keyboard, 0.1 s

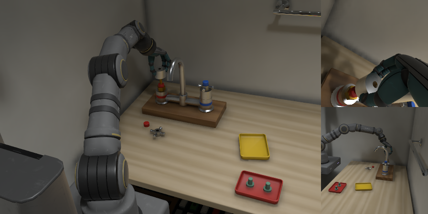R -53 599 1185, 1 100 -1, 73 0 68, 36, tips 13 14 104, 17 62 105, 3 63 105. Base. Camera 763, -4 54 84, 100 8 0

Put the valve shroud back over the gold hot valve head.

> f9 x15
